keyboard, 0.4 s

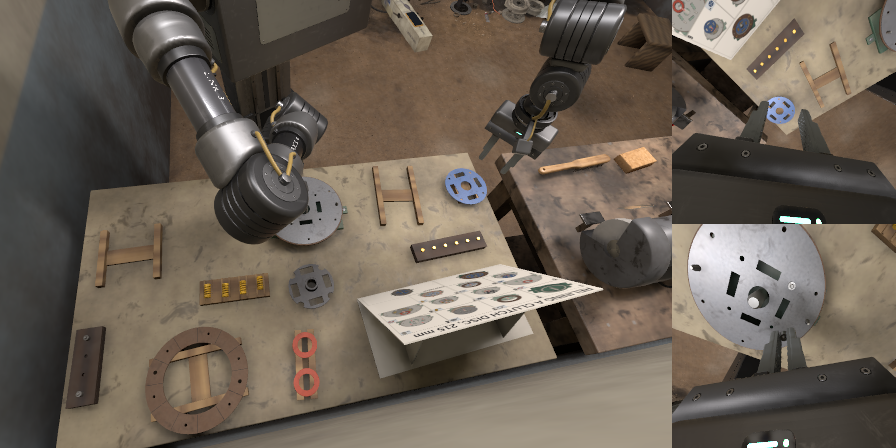R -67 771 477, -1 100 0, -64 0 -77, 10. L 395 569 458, 0 100 0, -77 0 64, 43. Base. Camera 878, 8 89 45, 100 -9 0

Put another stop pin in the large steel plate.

R> d8 f31 w18 x9
